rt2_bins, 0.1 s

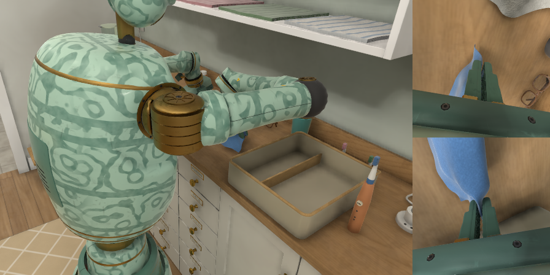R 476 -9 76, 35 -1 -94, 94 -2 35, 6. L 480 228 76, 34 -1 -94, 94 -2 34, 3. Base. Camera -200 -707 600, 52 70 -49, 81 -58 3

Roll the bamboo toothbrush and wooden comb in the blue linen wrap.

0 131 128 129 127 122 128 241 131 128 129 128 121 128 243 128 128 128
